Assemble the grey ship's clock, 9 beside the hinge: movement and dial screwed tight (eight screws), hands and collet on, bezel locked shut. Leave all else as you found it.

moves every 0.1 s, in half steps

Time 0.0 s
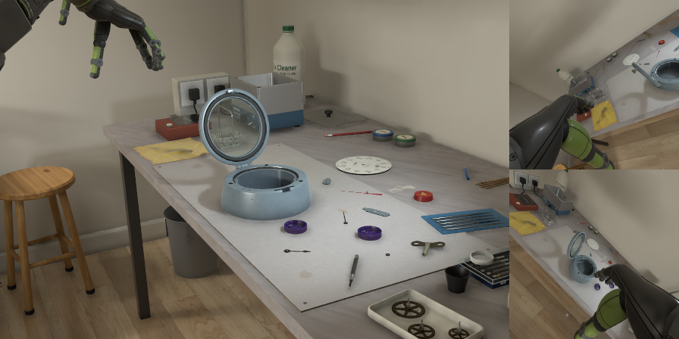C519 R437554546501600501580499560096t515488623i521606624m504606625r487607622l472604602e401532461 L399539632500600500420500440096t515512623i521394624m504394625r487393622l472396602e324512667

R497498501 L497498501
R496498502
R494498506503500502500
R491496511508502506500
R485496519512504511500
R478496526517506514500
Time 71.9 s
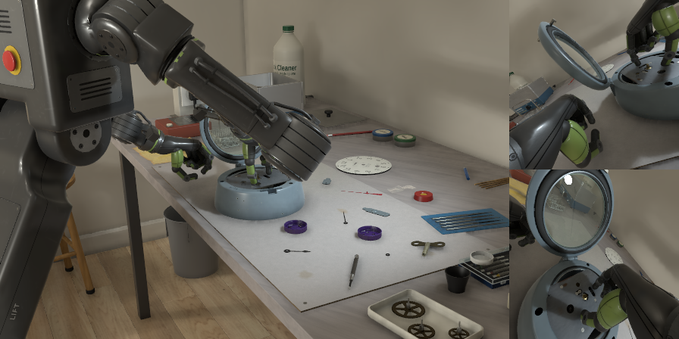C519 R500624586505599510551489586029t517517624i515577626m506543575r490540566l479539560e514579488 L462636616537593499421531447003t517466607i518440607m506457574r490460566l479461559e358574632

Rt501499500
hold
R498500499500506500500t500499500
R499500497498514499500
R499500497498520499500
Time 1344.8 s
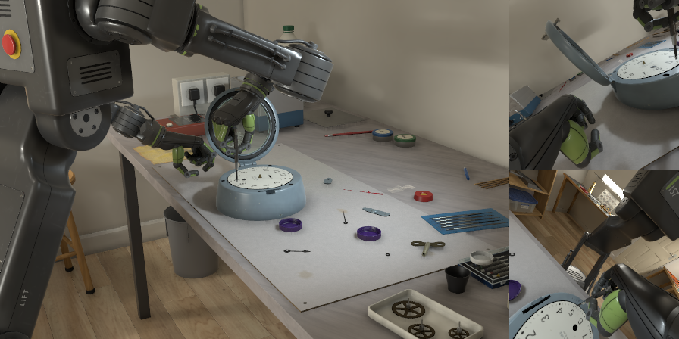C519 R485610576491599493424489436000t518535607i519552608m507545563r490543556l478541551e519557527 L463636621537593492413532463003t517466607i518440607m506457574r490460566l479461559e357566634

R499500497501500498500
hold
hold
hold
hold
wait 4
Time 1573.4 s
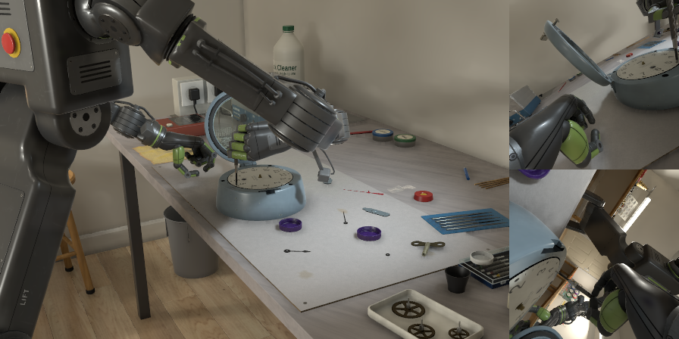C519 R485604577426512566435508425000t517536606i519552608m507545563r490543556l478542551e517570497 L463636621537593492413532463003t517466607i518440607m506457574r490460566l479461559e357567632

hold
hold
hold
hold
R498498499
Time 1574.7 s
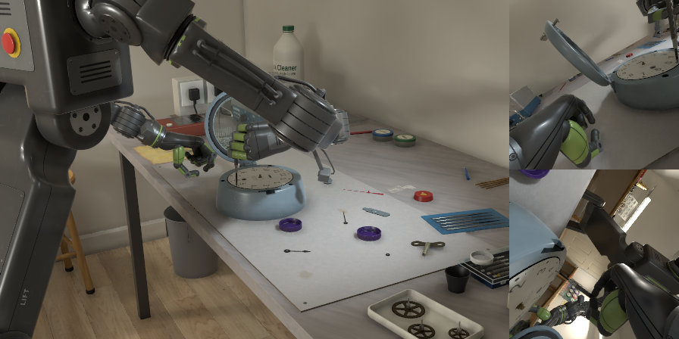C519 R485604577426512566435508425000t517536606i519552608m507545563r490543556l478542551e517570497 L463636621537593492413532463003t517466607i518440607m506457574r490460566l479461559e357567632

hold
hold
Rt501513494
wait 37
Rt502512495i504485486
hold
hold
hold
hold
hold
hold
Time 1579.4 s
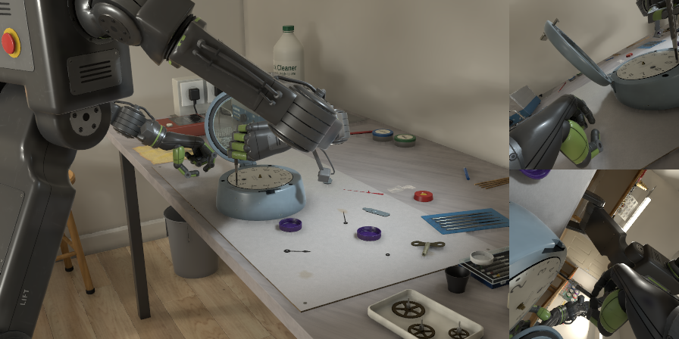C519 R485604577426512566435508425000t517536606i519552608m507545563r490543556l478542551e517570497 L463636621537593492413532463003t517466607i518440607m506457574r490460566l479461559e357567632

hold
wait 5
R498498499498494499500
R498496499498490499500
R500496500500492500500
hold
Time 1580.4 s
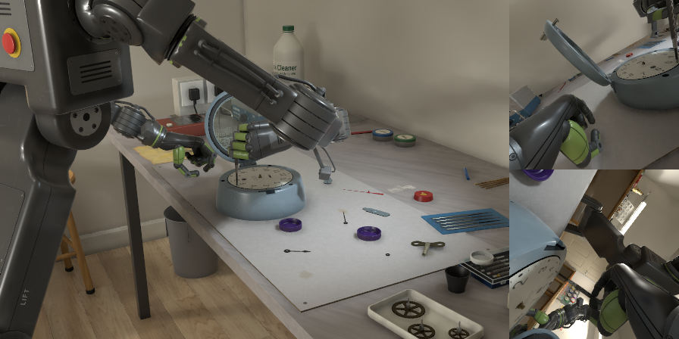C519 R485604577423513562438507422000t518536606i519552608m507545563r490543556l478542551e517570500 L463636621537593492413532463003t517466607i518440607m506457574r490460566l479461559e357567632

hold
hold
hold
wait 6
R497498501
hold
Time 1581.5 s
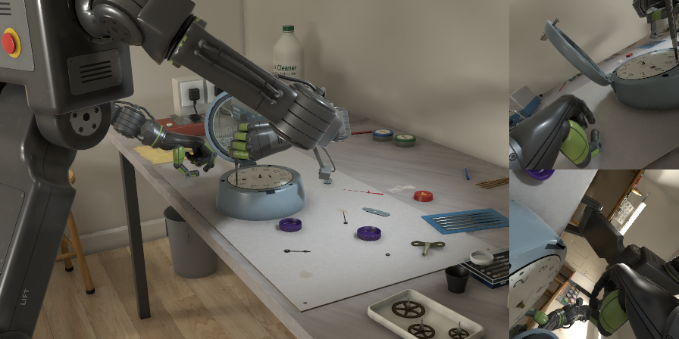C519 R485604577422513562439507421000t518536606i519552608m507545563r490543556l478542551e517570500 L463636621537593492413532463003t517466607i518440607m506457574r490460566l479461559e357567632

hold
R498500499
hold
R498498499
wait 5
R498500499
hold
R498502499
R498504499
hold
R497504498
hold
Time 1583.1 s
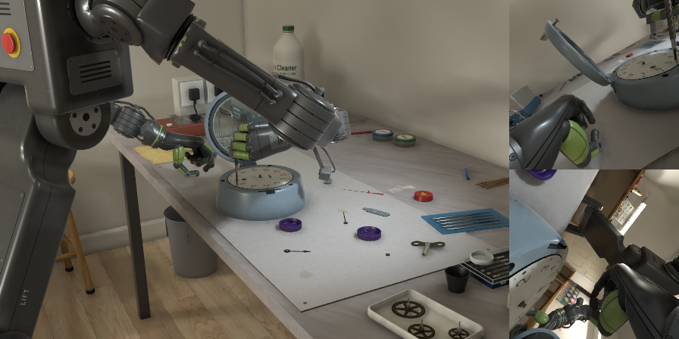C519 R485604577422513562439507421000t517536606i519552608m507545563r490543556l478542551e517570500 L463636621537593492413532463003t517466607i518440607m506457574r490460566l479461559e357567632

hold
hold
hold
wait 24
R498504496500510500500
R498504496500520500500
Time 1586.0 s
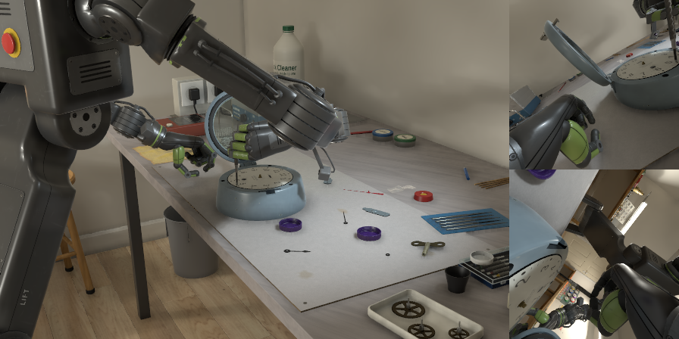C519 R485604577424513564436508423000t517536606i519552608m507545563r490543556l478542551e517570499 L463636621537593492413532463003t517466607i518440607m506457574r490460566l479461559e357567632

R496504495498524499500
R496504495498526499500
R496504495500526500500
R497504498500524500500
R497504498500524500500
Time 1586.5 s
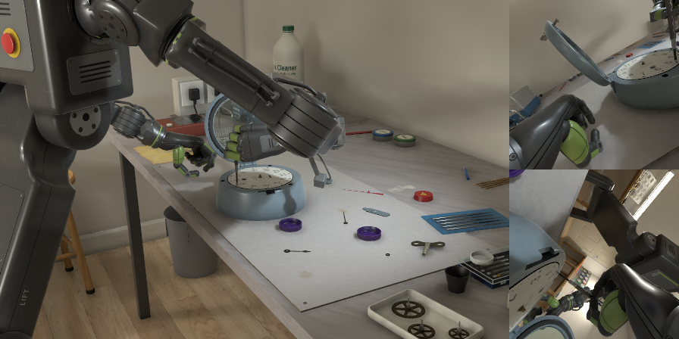C519 R485604577441513579421508439000t517536606i519552608m507545563r490543556l478542551e516569487 L463636621537593492413532463003t517466607i518440607m506457574r490460566l479461559e357567632

R497504498500526500500
R495502497500526500500
R496502495500524500500
R498502496500514500500
hold
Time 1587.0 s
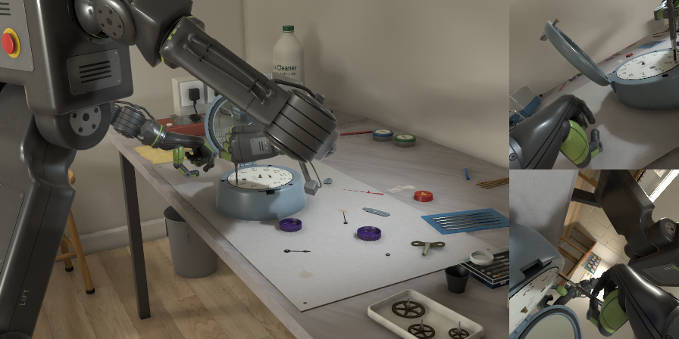C519 R485605577457513590410508456000t517536607i519552608m507545563r490543556l478542551e514568478 L463636621537593492413532463003t517466607i518440607m506457574r490460566l479461559e357567632

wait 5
R498502499
hold
hold
R498496499t504512495i504485486
R500490500500498500500
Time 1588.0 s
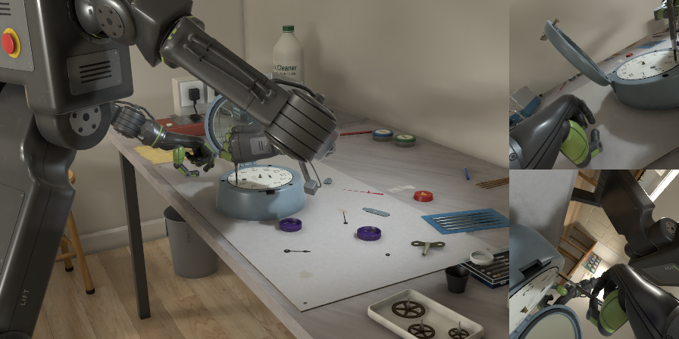C519 R485604577458513590410508456000t518536607i519552608m507545563r490543556l478542551e515567477 L463636621537593492413532463003t517466607i518440607m506457574r490460566l479461559e357567632

R502490501500478500500
R502494501500456500500
R502498501500444500500
R502500504500444500500
R499498502500466500500
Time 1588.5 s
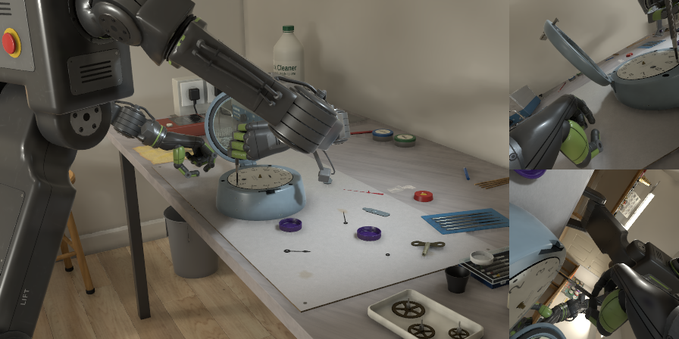C519 R485604577426513566434507425000t519536607i519552607m507545563r490543556l478542551e517570496 L463636621537593492412531463003t517466607i518440607m506457574r490460566l479461559e357567632

R496496499500488500500
hold
hold
hold
R500498500
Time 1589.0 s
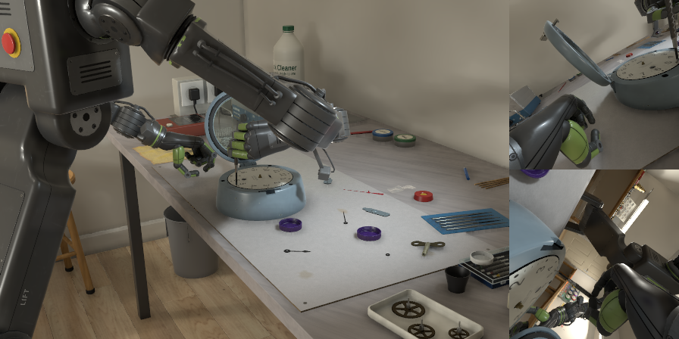C519 R485604577424513564436507423000t519536607i519552607m507545563r490543556l478542551e517570498 L463636621537593492413532463003t517466607i518440607m506457574r490460566l479461559e356567632

hold
hold
R498498499
Rt501512495i504485486
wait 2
R496500499
hold
R498502499
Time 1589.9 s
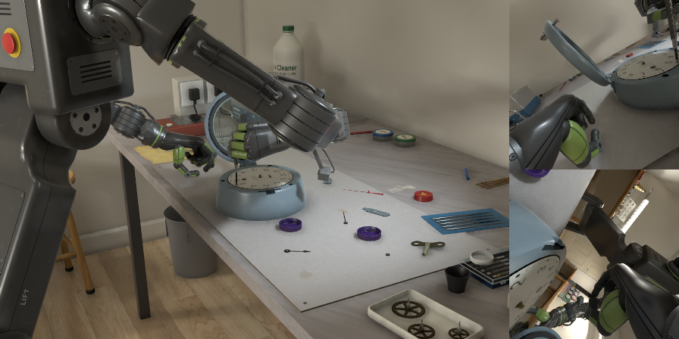C519 R485604577424513564436507423000t519536607i519552607m507545563r490543556l478542551e516570498 L463636621537593492413532463003t517466607i518440607m506457574r490460566l479461559e357567632

hold
R497500501
R497500501
hold
hold
R498500499
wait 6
R500502500
R499502502
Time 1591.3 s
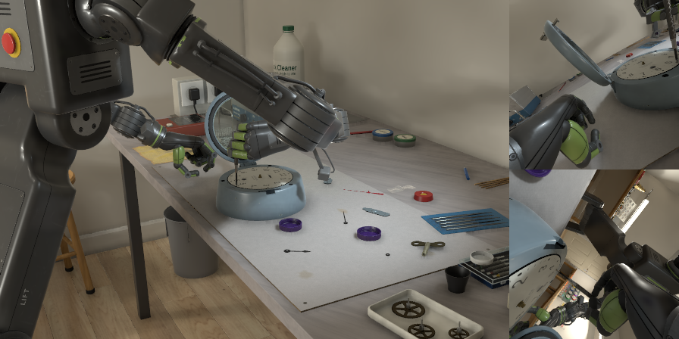C519 R485604577424513564436507423000t519536607i519552607m507545563r490543556l478542551e516570499 L463636621537593492413532463003t517466607i518440607m506457574r490460566l479461559e357567632

hold
hold
Rt500512495
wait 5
R499502497500494500500
R499504497500490500500
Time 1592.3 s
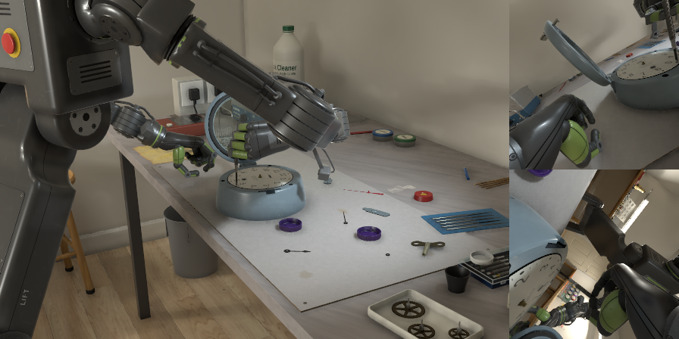C519 R485604577423513563437507422000t518536607i519552607m507545563r490543556l478542551e516570500 L463636621537593492413532463003t517466607i518440607m506457574r490460566l479461559e357567632

R498504499500500500500
R497504498498512499500
R496504495498516499500
R499504494501516498500
hold
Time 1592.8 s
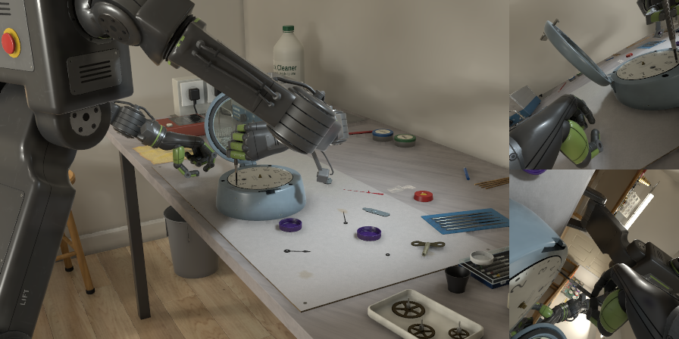C519 R485604578429513569431508428000t517536606i519552608m507545563r490543556l478542551e516570496 L463636621537593492413532463003t517466607i518440607m506457574r490460566l479461559e357567632

R499502497498504499500
hold
hold
R499502497500500500500
hold
hold
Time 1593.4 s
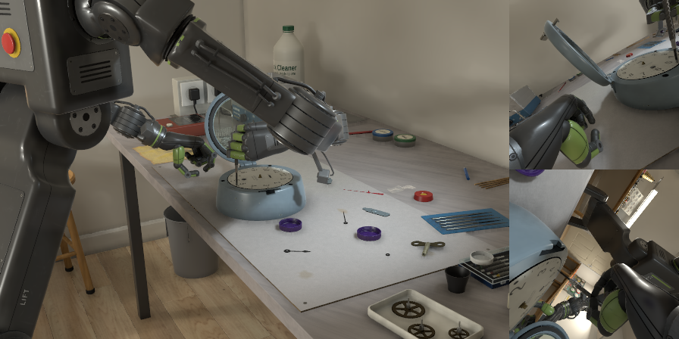C519 R485604578430513570430508429000t517536606i519552608m507545563r490543556l478542551e516570495 L463636621537593492413532463003t517466607i518440607m506457574r490460566l479461559e357567632

hold
R497504498500510500500
R495504497500522500500
R497504493498528499500
R497504493498528499500
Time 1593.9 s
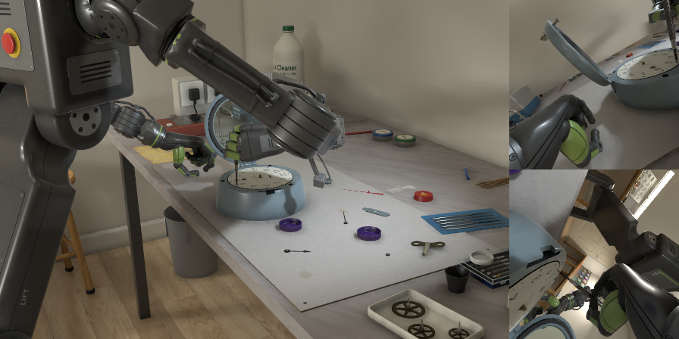C519 R485604578441513580420508440000t517536607i519552607m507545563r490543556l478542551e516570488 L463636621537593492413532463003t517466607i518440607m506457574r490460566l479461559e357567632

R498504496500528500500
R498504496500526500500
R498504496498526499500
R496504495498526499500
R498504496500516500500
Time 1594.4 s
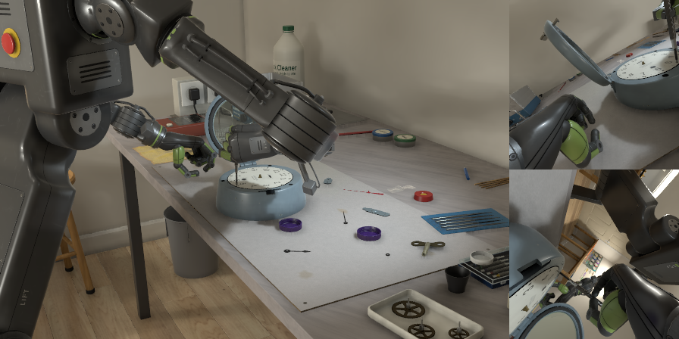C519 R485604578461513591409508460000t517536607i519552607m507545563r490543556l478542551e514568477 L463636621537593492413532463003t517466607i518440607m506457574r490460566l479461559e357567632

R498506496500506500500
hold
R499504497
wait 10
Rt503513494i504485487
hold
hold
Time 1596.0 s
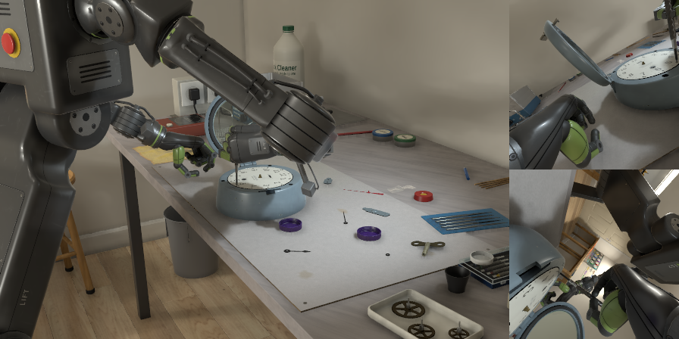C519 R485605578462513592408508461000t517536607i519552607m507545563r490543556l478542551e514567476 L463636621537593492413532463003t517466607i518440607m506457574r490460566l479461559e357567632

hold
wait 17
R498504499500502500500
R497504498500512500500
R497504498500522500500
R498504496500526500500
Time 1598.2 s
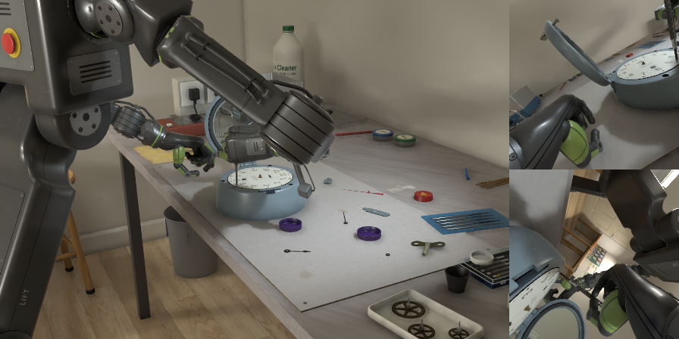C519 R485605578470513595405508469000t517536607i519552607m507545563r490543556l478542551e513567472 L463636621537593492413532463003t517466607i518440607m506457574r490460566l479461559e357567632

R498504496498528499500
R497504498498528499500
R497504498500526500500
R497504498500526500500
R497504498500526500500
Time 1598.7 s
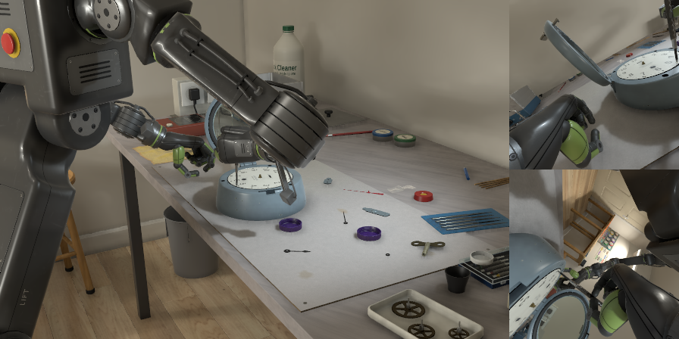C519 R486605578494513599401508493000t517536607i519552607m507545563r490543556l478542551e510565464 L463636621537593492413532463003t517466607i518440607m506457574r490460566l479461559e357567632

R498504496500518500500
hold
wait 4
Rt504513493i504485488
hold
hold
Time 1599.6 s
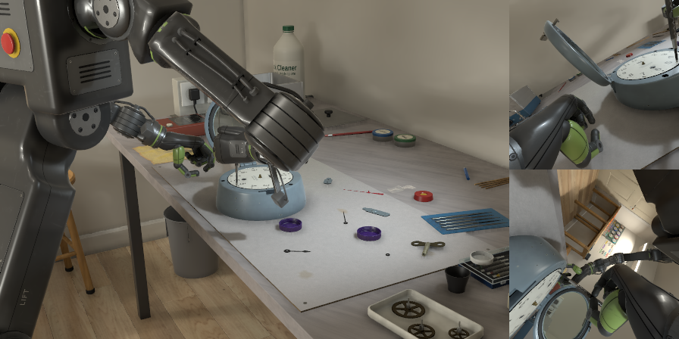C519 R486605578501513599400508500000t517536607i519552607m507545563r490543556l478542551e508565462 L463636621537593492413532463003t517466607i518440607m506457574r490460566l479461559e357567632

R499502497500490500500
R499498497499478502500
R500494500498478499500
R500492500500484500500
R498486499500486500500
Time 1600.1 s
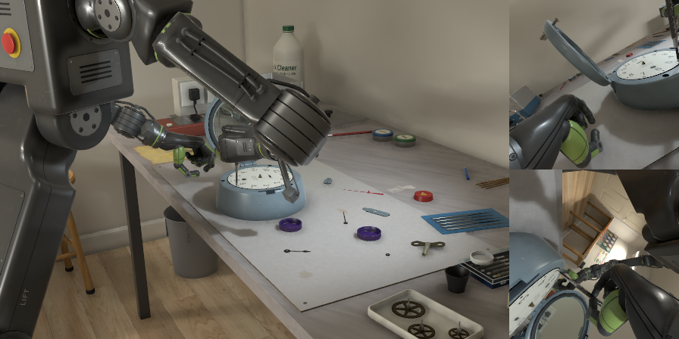C519 R486604578487513598401508486000t519536606i519552607m507545563r490543556l478542551e511565466 L463636621537593492412531463003t517466607i518440607m506457574r490460566l479461559e357567632

R497484498500488500500
R498488499
R498494499500498500500
hold
hold
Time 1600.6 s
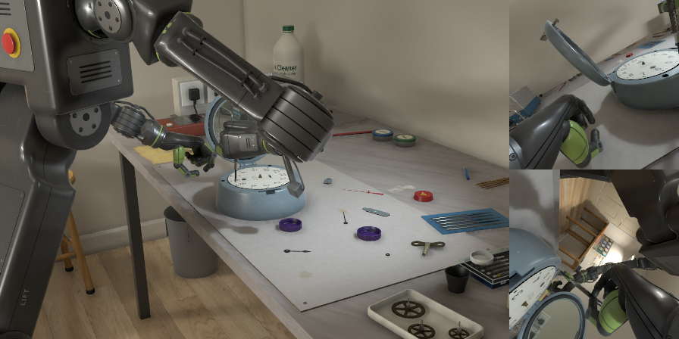C519 R486602578482514597402507481000t519536606i519552608m507545563r490543556l478542551e512564467 L463636621537593492413532463003t517466607i518440607m506457574r490460566l479461559e357567632

R514494504500492500500
R532490509500484500500
R541490511500480500500
R539494509500480500500
R537496510500482500500
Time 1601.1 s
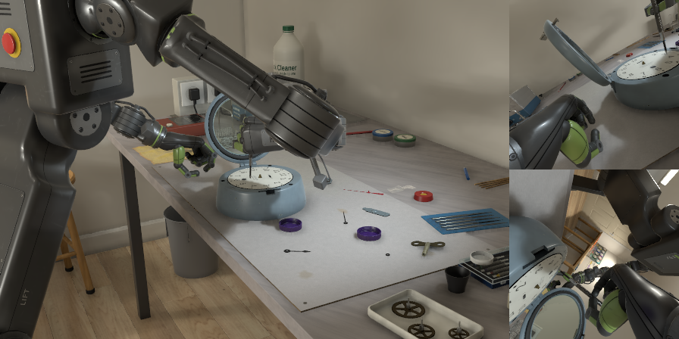C519 R494601580467513593406507466000t519536606i519552608m507545563r490543556l478542551e515565475 L463636621537593492412531463003t517466607i518440607m506457574r490460566l479461559e357567632

R537496510500482500500
R537498510501482498500t501513494i504485487
R537500510501482498500
R538500511500482500500
R538500511500482500500
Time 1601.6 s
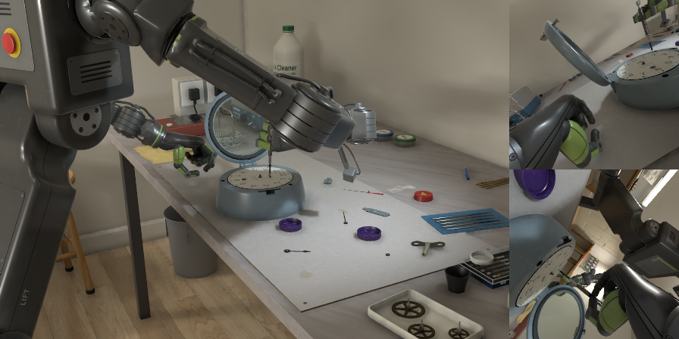C519 R505601582451513586413507450000t519536606i519552608m507545563r490543556l478542551e518567489 L463636621537593492413532463003t517466607i518440607m506457574r490460566l479461559e357567632

R537502510500480500500
R537502510500480500500
R537506510498482499500
R534508511499484497500
R520504506501490498500
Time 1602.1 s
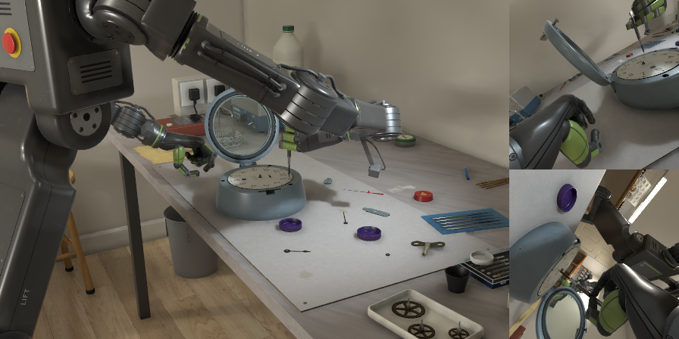C519 R515603585438513577423508436000t519536606i519552608m507545563r490543556l478542551e518566510 L463636621537593492413532463003t517466607i518440607m506457574r490460566l479461559e357567632

R504498501500496500500
hold
R497498498
hold
Rt500512495
hold
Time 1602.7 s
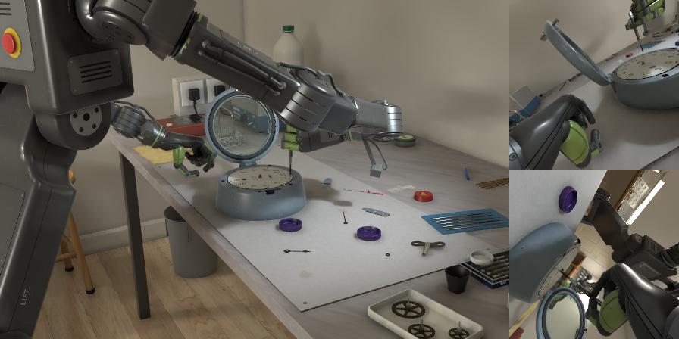C519 R515603584437513576424507436000t519536606i519552608m507545563r490543556l478542551e518566512 L463636621537593492413532463003t517466607i518440607m506457574r490460566l479461559e356567632

hold
hold
hold
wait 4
R497502498507500500500
R498506496512500501500
